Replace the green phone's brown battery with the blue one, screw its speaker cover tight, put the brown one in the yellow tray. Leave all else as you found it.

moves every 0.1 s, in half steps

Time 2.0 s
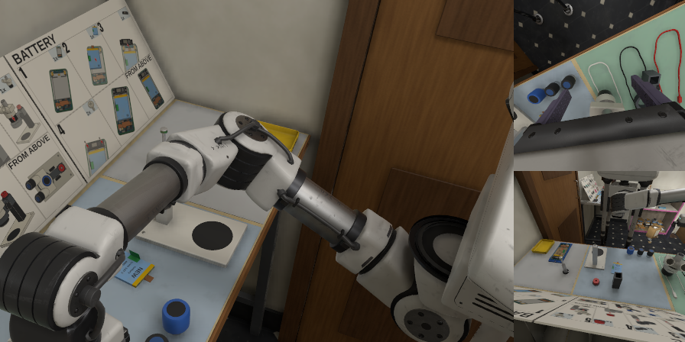C537 R464645315500600500450500413110e501608394

hold
R495500523500502500500
R488500548500506500500
R480500581500510500500
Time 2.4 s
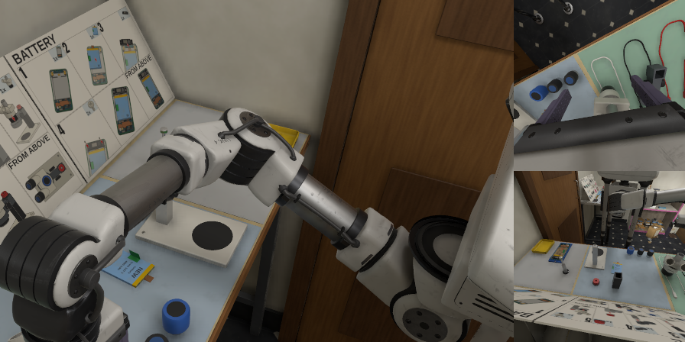C537 R462645321500600500447500415110e503608398

R475500604500512500500
R471500619500514500500
R471500621500514500500
R471500621500516500500
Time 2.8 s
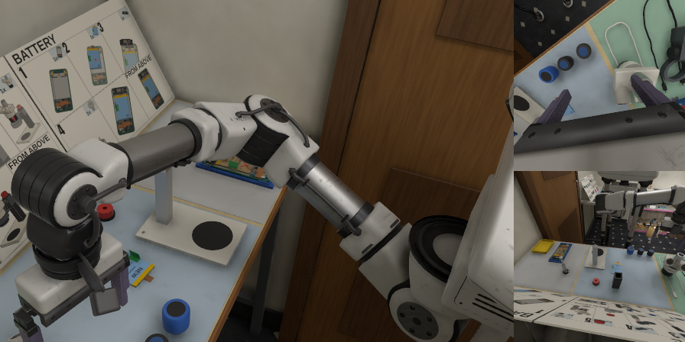C537 R456645346500600499439499421110e510610413

R471500619502516500500
R471500619502514500500
R471500621500514500500
R471500621500514500500
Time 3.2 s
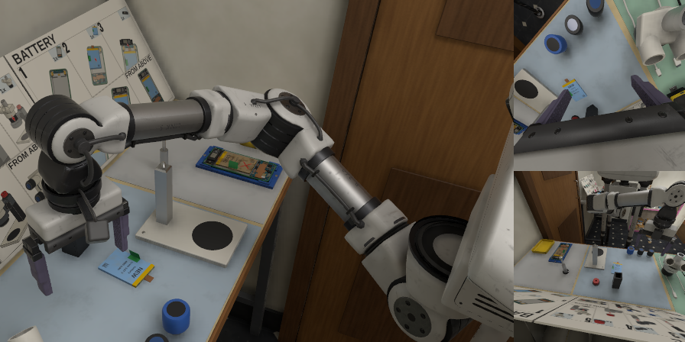C537 R450645372500600499431499428110e518613424

R469500621502514500500
R469500619502514500500
R471500619500516500500
R471500621500516500500
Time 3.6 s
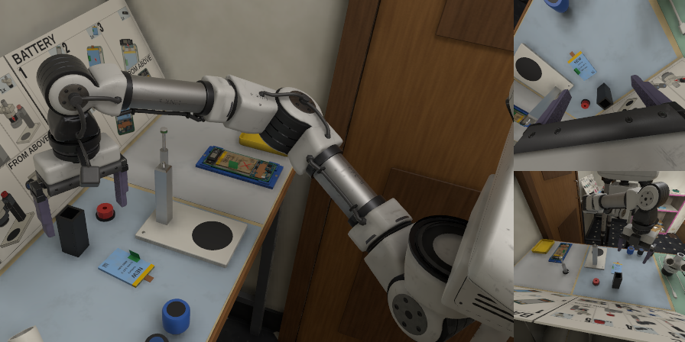C537 R444645398500600499423500436110e523614429

R471500621502514500500
R475500620502514500500
R483498621502514502500
R499498621502516502500
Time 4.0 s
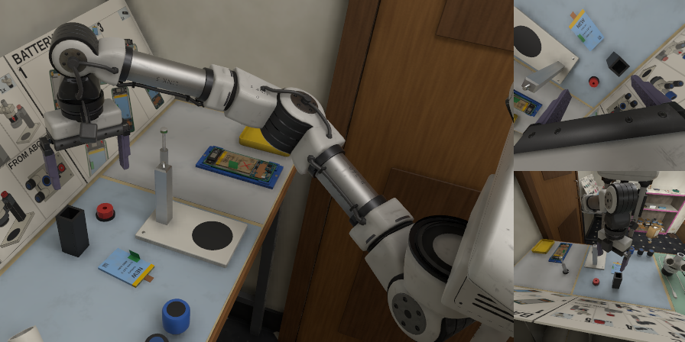C537 R441645427500600500416500446110e526615432

R520498620502516502500
R539498616500516500500
R554498610500516500500
R562498605500514500500
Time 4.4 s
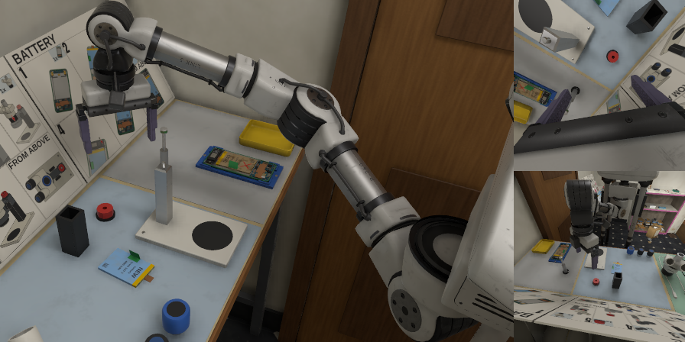C537 R450645448500600499411500455110e533616437

R566498602502514500500
R566498602502514500500
R563498597500514500500
R550498574500510500500
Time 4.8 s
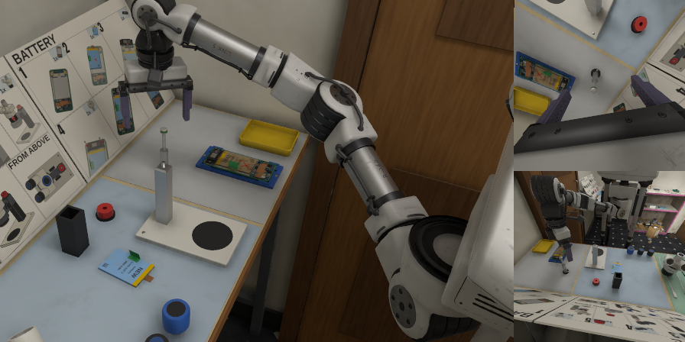C537 R463644469500600499407500464110e543616442

R533500550500508500500
R515500524
hold
R500500500
hold
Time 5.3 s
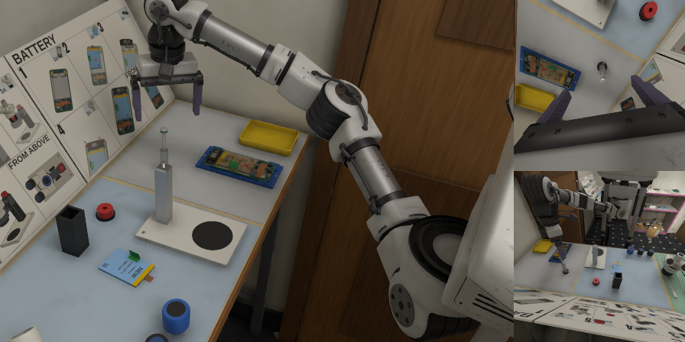C537 R466644473500600500406500466110e546616443

hold
R500500500
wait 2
R500502500500524500460
R498504500500550500460
R496504502500580500460
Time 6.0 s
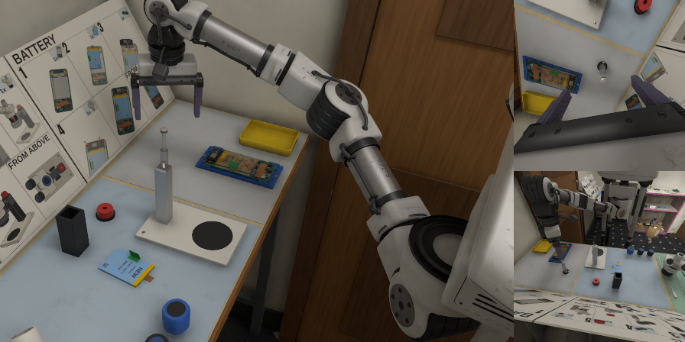C537 R466645473500600500401500490100e546616443

R496506502500602500460
R496506501500612500460
R496508501500614500460
R496508501500614500464
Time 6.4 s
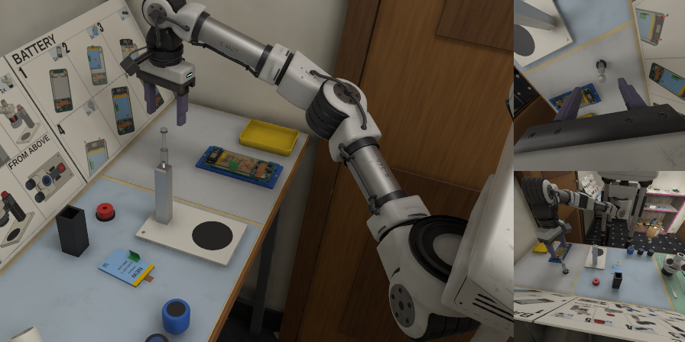C537 R465646473500600500418500557059e545615443

R496506502500614500500
R496506502502614500500
R496508501500616500500
R496508501500614500500
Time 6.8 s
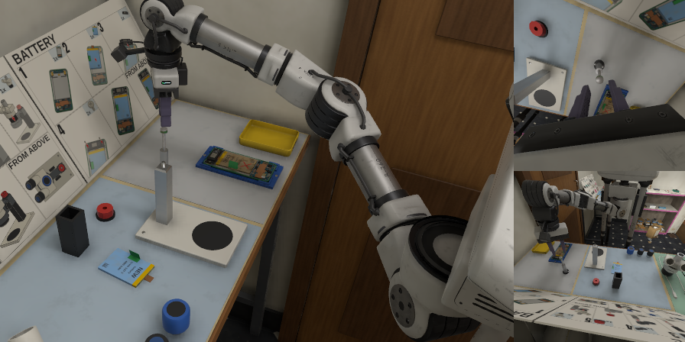C537 R464647474500600500488500599034e545614442

R496506502500610500500
R496504501500588500500
R498504500500562500500
R498502502500532500500
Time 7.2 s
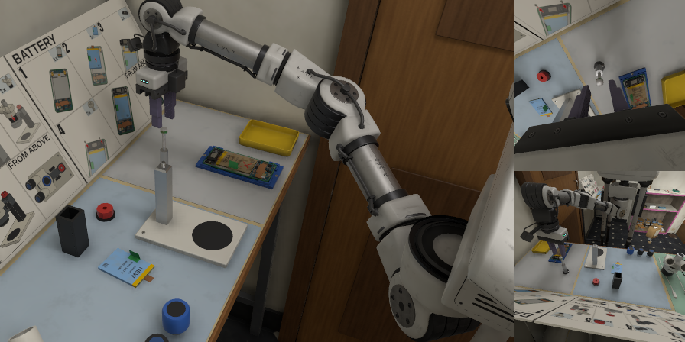C537 R464648474500600499551500586034e544614442

hold
R500500500
hold
hold
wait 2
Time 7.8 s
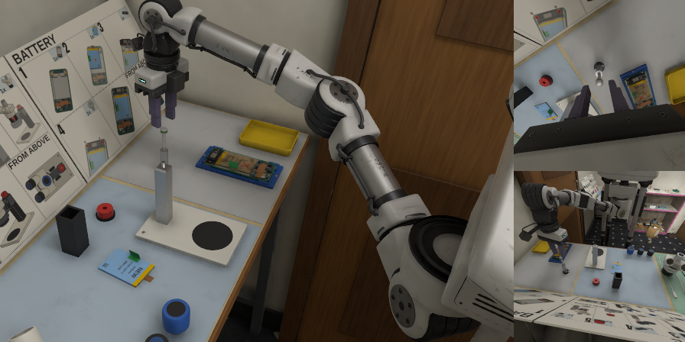C537 R464649474500600499554500584034e544614442

R502516498
R502534498500502500500
R502548498
R500552498
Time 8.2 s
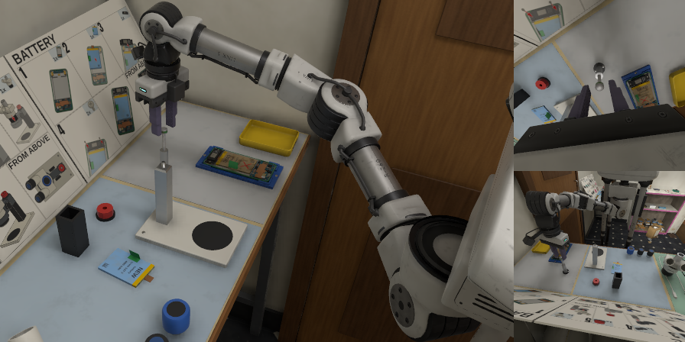C537 R464655474500600500555500583034e546616444

R500542500
R500530500
R500514500
hold
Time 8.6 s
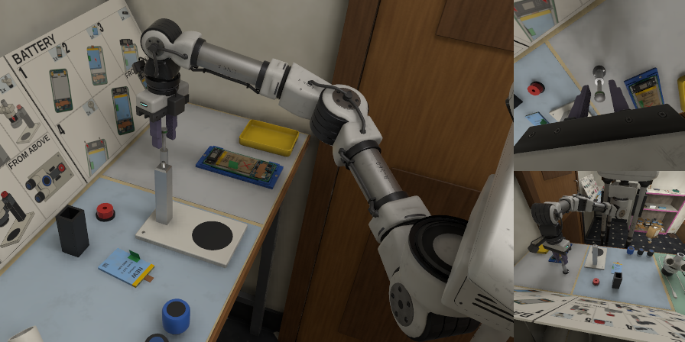C537 R464661474500600500555500583034e548619445

hold
R500500500500500500466
hold
hold
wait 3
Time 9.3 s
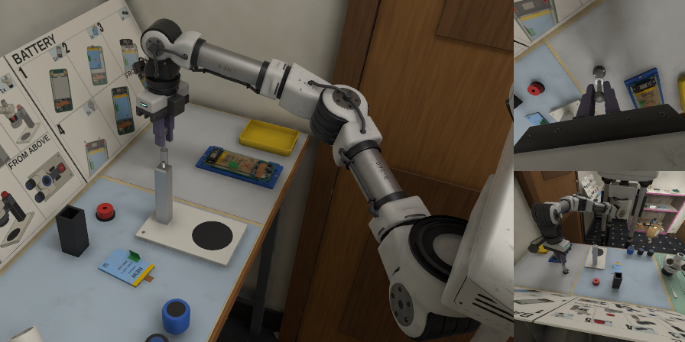C537 R464661474500600500555500583014e548619445

hold
hold
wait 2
R500476500
R500450500
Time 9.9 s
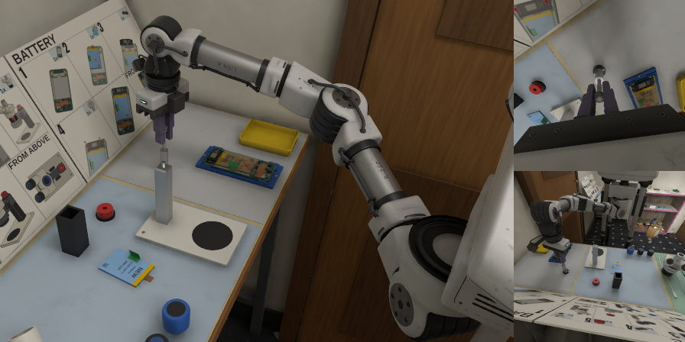C537 R464658474500600500555500583014e548619445

R500424500
R502418500502504500500
R511438505502524500500
R523470507500548500500
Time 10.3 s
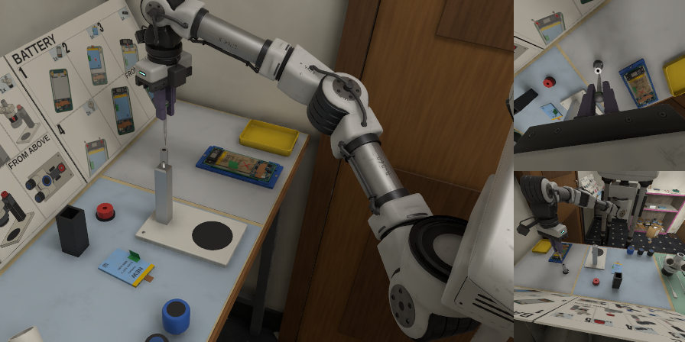C537 R465644474500600500565500576014e545612441

R536494514500578500500
R546502516500600500500
R550506516500610500500
R550506516500612500500
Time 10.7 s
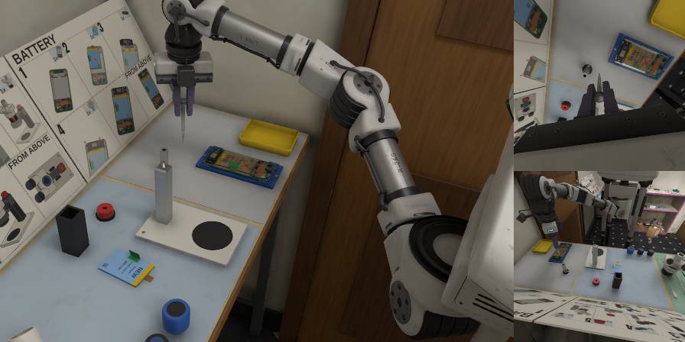C537 R475645477500600501599500514014e554609444

R550508516500614500500
R548510516500614500500
R542516513498614500500
R536522512498614500500
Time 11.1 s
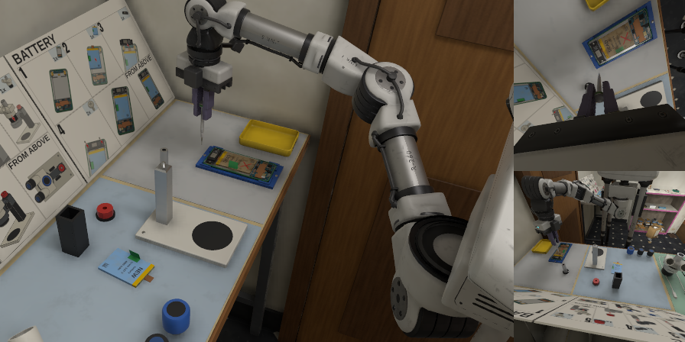C537 R485647480500600500577500436014e565606445

R527532509500612500500e532512510
R521536505500606500500e526520513
R513534504500582500500
R506524503500556500500
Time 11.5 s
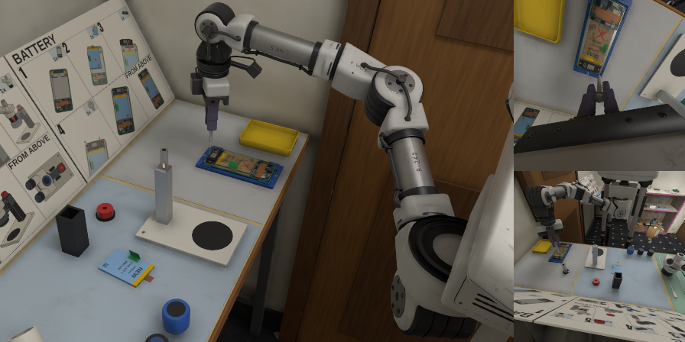C537 R488654482500600500520500402014e570608446

R502512500500530500500
hold
hold
hold
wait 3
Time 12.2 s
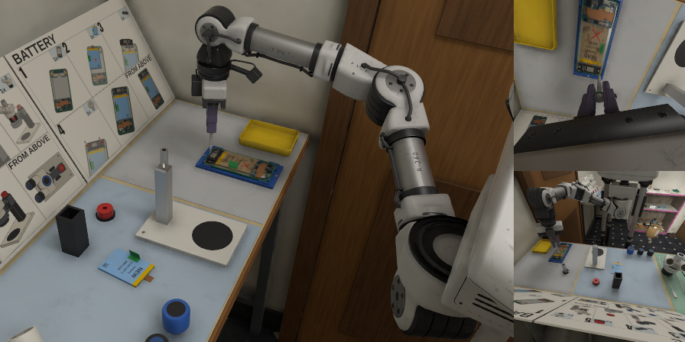C537 R489655482500600500512500401014e571608446

R500510502
R498520502
R498522502
R500514500
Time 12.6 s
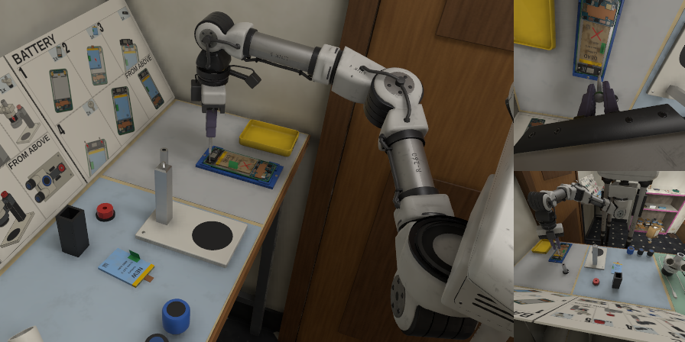C537 R488659482500600500512500401014e571609447

R500508500
hold
hold
R500504500500476500500
R500504500500448500500
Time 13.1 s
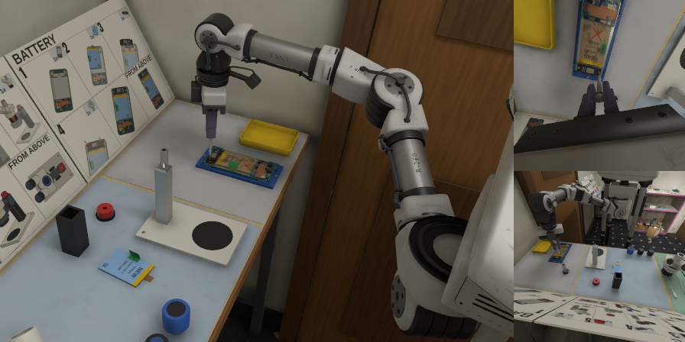C537 R488659482500600500518500402014e571610447

R500504500500418500500
R500504500500396500500
R500504500500386500500
R500504500500384500500
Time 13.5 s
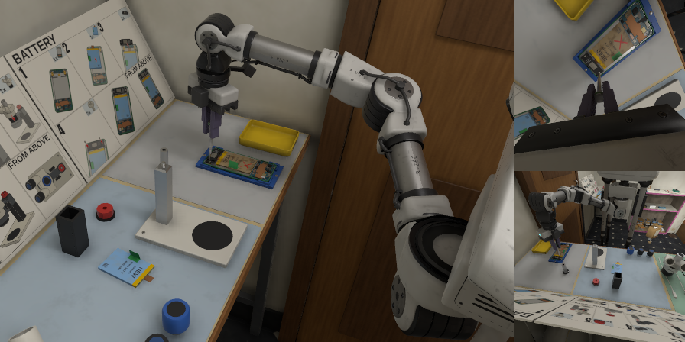C537 R488659482500600500576500435014e571613448

R500504500500384500500
R500504500500382500500
R502504500498382500500
R502504500498382500500
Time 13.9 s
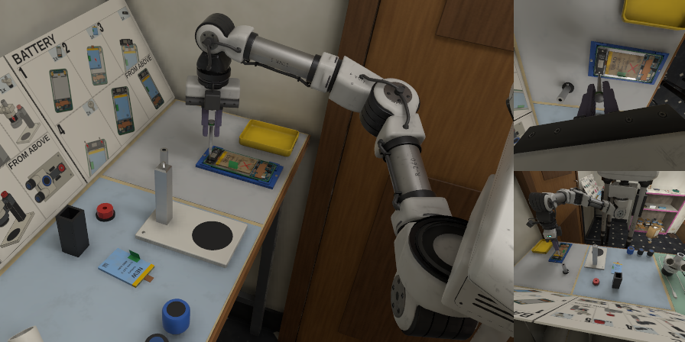C537 R489659482500600500599500515014e571616450

R500504500500382500500
R500504500500382500500
R500504500500384500500
R500504500498384500500
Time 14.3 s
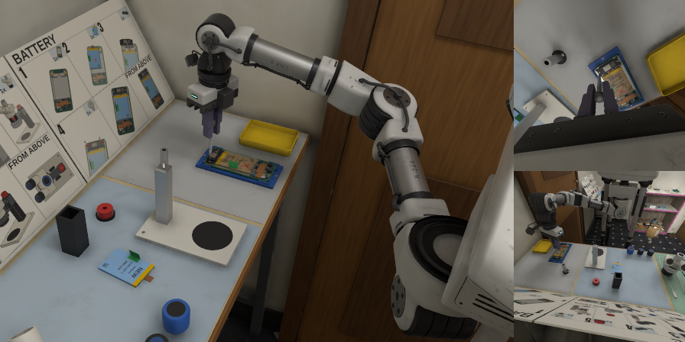C537 R489659482500600501554499584014e571619450

R500504500498382500500
R500504500498382500500
R498504500500382500500
R498504500500382500500
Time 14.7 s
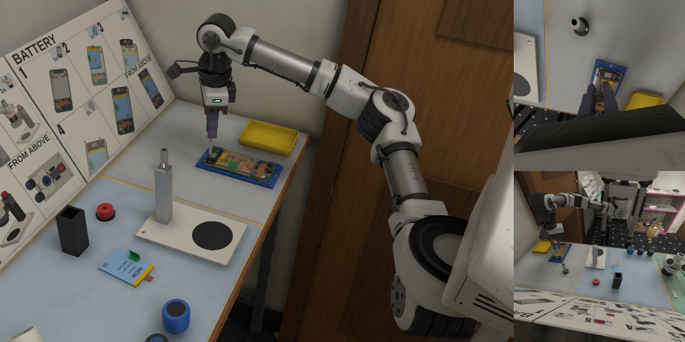C537 R489659482500600501463499593014e571623451

R498504500500384500500e500498500
R500504500500384500500
R500502500500382500500
R500502500500382498500
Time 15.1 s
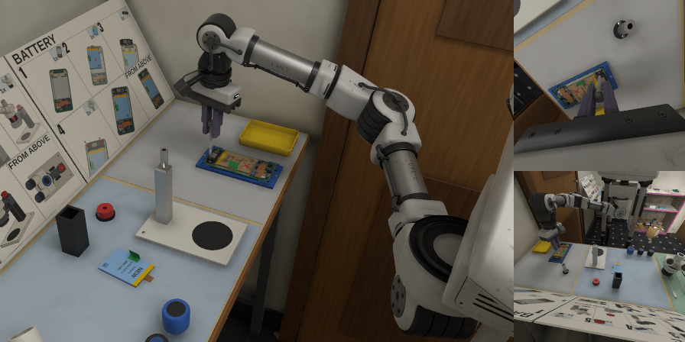C537 R489659482499600501410499543014e571622451

R498502500500384498500
R500502500500384500500e500498500
R500504500498384500500e503484496
R500504500500388500500
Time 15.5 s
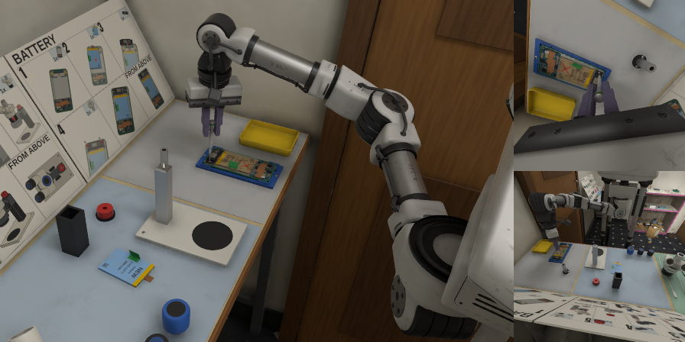C537 R489659482499600500408499461014e571622451

R500504500500410498500
R500502500500438498500
R500494500500468500500
R500488500500492500500
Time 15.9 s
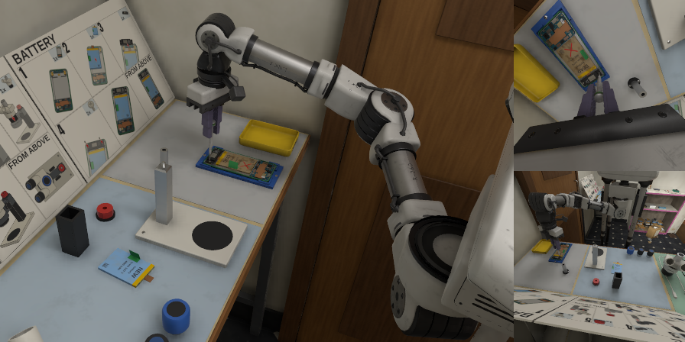C537 R489659482500600500437500422014e571622451

R500488500500522500500
R498494500500550500500
R500498502500582500500
R500498500500604500500
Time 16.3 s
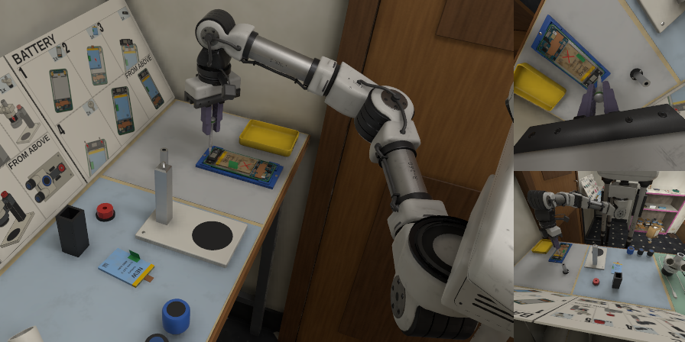C537 R489657482500600500415500447014e570620451

R500498500500614500500
R500500500500616500500
R500500500500616500500
R500500500500616502500
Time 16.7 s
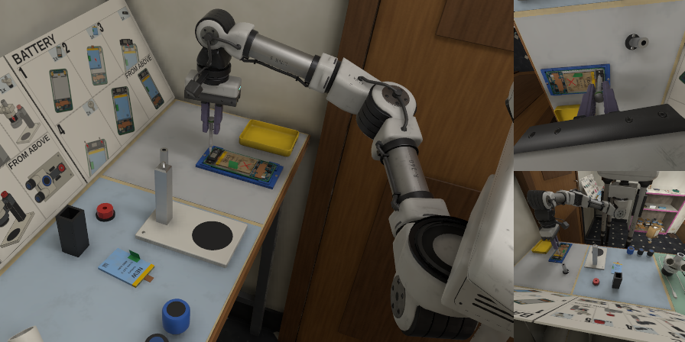C537 R489657482500600500408500538014e571617450

R500498500500616502500
R502500500500616500500
R500500500500616500500e500492498
R500500500500618500500
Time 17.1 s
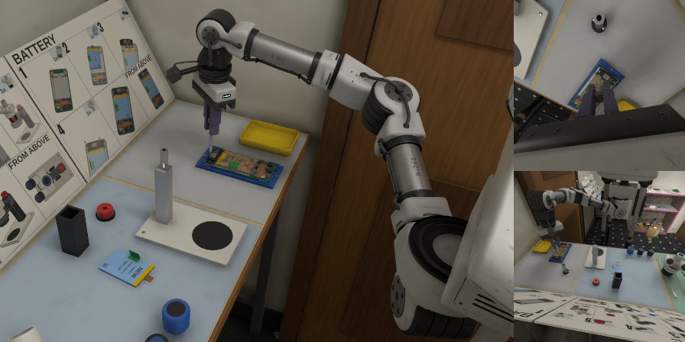C537 R489657482500600500458500591014e571615449

R500500500500618500500
R500498500500616500500
R500498500500616500500
R500500500500616500500
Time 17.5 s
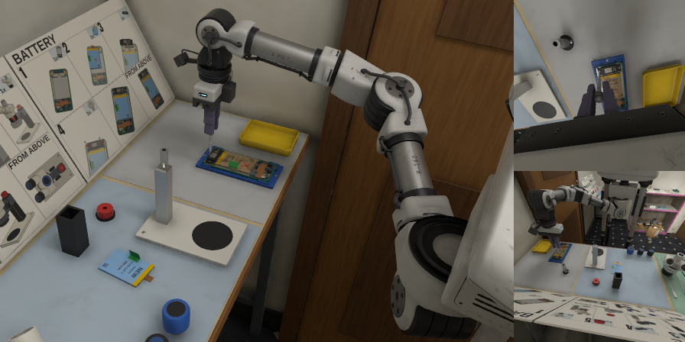C537 R489657482500600500541500591014e571612448

R500500500500616500500
R500500500500616500500e498494498
R500498500500618500500e500500500
R500500500500618500500
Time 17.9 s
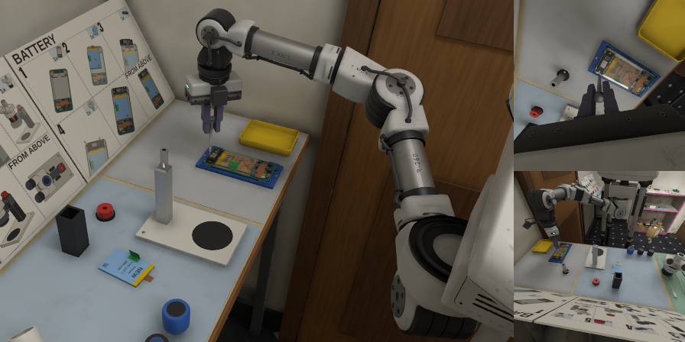C537 R489657482500600500596500529014e571610447

R500500500500616498500e498494496
R500500500500616498500e498502500
R500500500500616500500e501510504
R500498500500616500500
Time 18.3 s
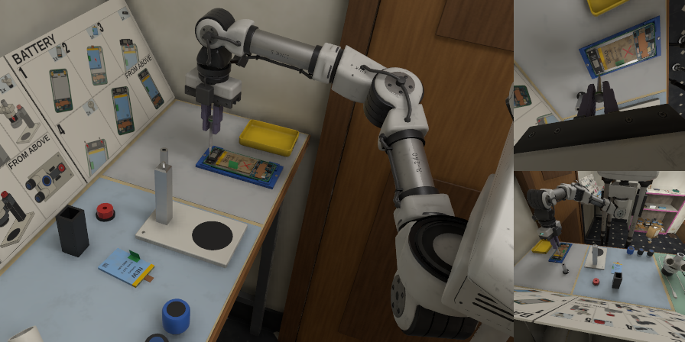C537 R489657482500600500585500447014e571610447

R502500500500616500500
R500498500500612500500
R500500500500590500500
R500500500500564500500
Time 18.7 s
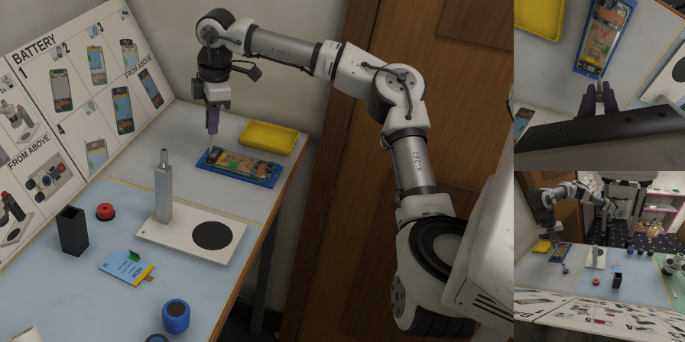C537 R489657482500600500523500403014e571606445

R500500500500534500500
R500498500500512500500
hold
R500500500
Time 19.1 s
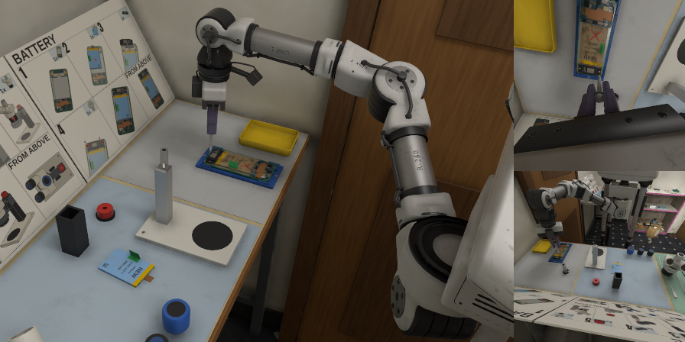C537 R489656482500600500508500400014e571605445

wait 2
R500508500
R500514500
R500516500
R500512500500496500500
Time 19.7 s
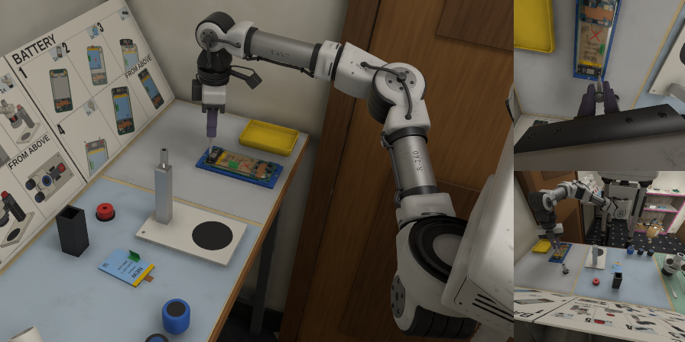C537 R489659482500600500508500400014e571606445

R500506500500476500500
R500504500500452500500
R500504500500420500500
R500504500500396500500
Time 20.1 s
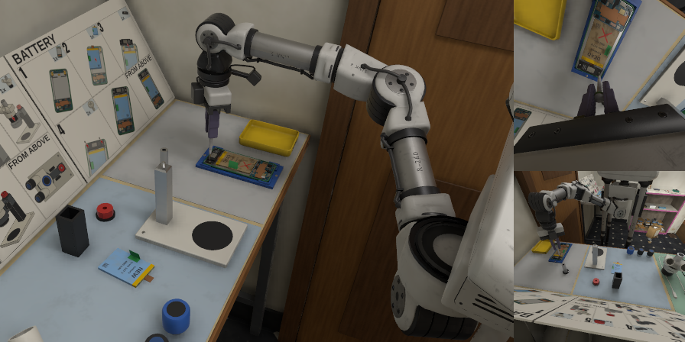C537 R489659482500600500540500408014e571608446

R498504500500386500500
R498504500500384500500
R498504500500382500500
R500504500500382500500
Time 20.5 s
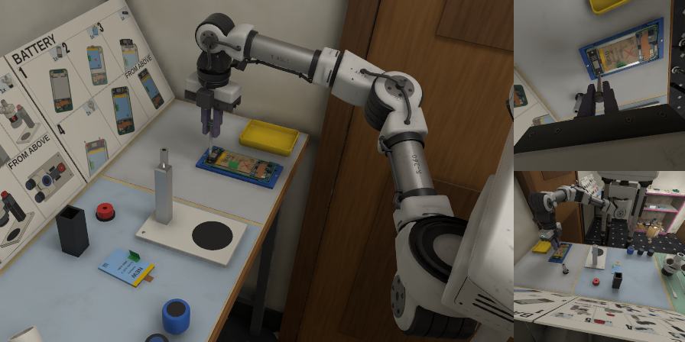C537 R489659482500600500595500468014e571612448

R500504500500382500500
R500504500498382500500
R500504500498382500500
R500504500500384500500
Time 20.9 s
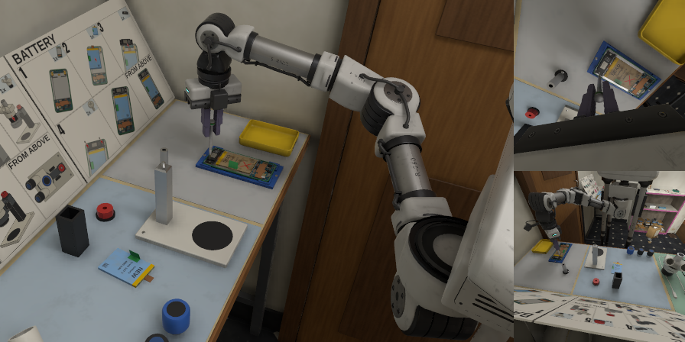C537 R489659482500600500586500551014e571616449

R500504500500384500500
R500504500498382500500
R500504500498382500500
R500504500500382500500
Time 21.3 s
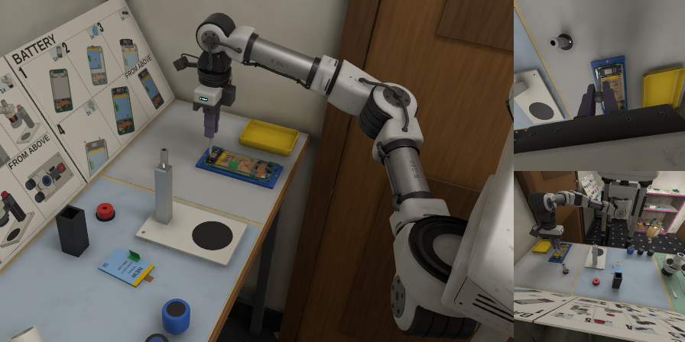C537 R489659482500600500519500598014e571619450

R500504498500382500500
R500504500500382500500
R498504500498382500500
R498502500498384498500
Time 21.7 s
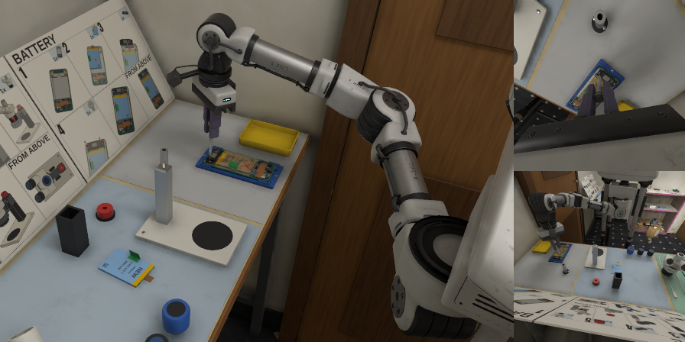C537 R489659482500600500431500572014e570622451

R498504500500384500500
R500504500500382500500e502496500
R500504500500382500500
R500504500500382500500
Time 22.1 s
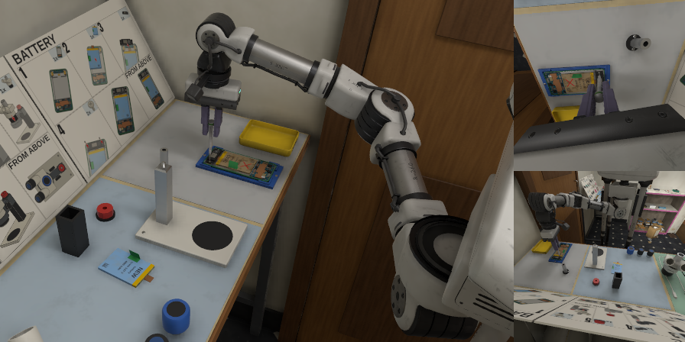C537 R489659482500600500400500506014e571622451

R500504500500384500500
R500504500500390500500
R500504500500410500500
R500502500500436498500
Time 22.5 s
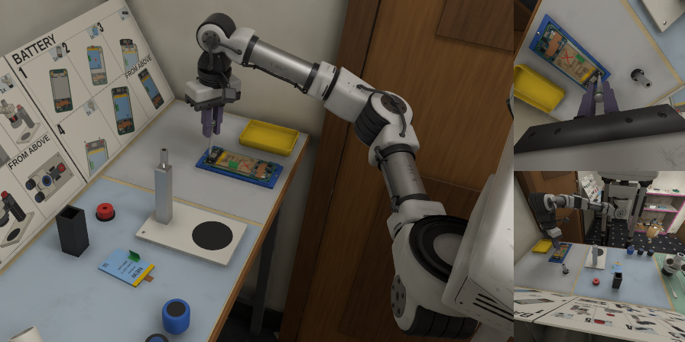C537 R489659482500600500424500435014e571624452

R498494500500466498500
R500488500500492500500
R500486500500522500500
R500494500500552500500
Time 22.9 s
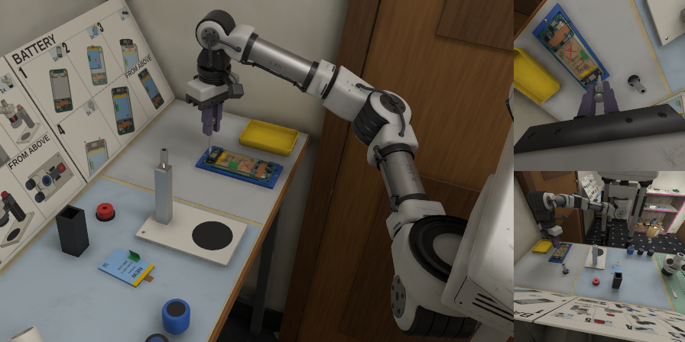C537 R489657482500600500430500429014e570623451

R500500500500582500500
R500500502500602500500
R500498502500612500500
R500498500500616500500
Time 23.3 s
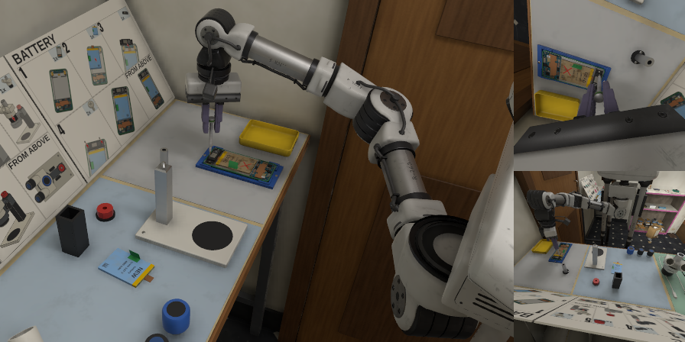C537 R489657482500600499400500501014e570620451

R500500500500616500500
R500500500500616502500
R500500500500616500500
R502498500500616500500
